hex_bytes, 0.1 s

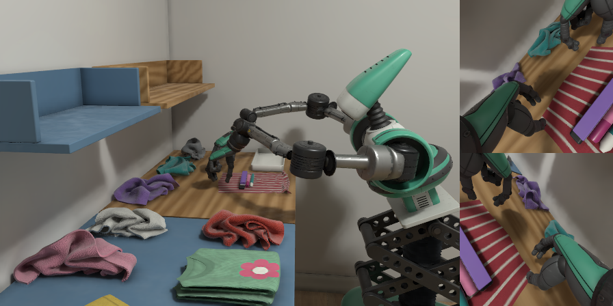R -25 461 1741, -3 100 1, -95 -3 -33, 36, tips 15 21 124, 24 72 125, 7 73 126, -10 41 66, -21 39 60. L -35 464 1538, -2 100 -2, 91 1 -41, 35, tips 15 -22 125, 24 -72 126, 6 -72 126, -10 -40 66, -22 -39 59. Base. Camera 511, 0 23 97, 100 0 0

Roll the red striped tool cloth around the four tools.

8028068057F07E4742A0B8008008008008008008008008008008008008008008007FD7FE80780C7FE8DBA0E800800800800800800800800800800800800800800800800800800
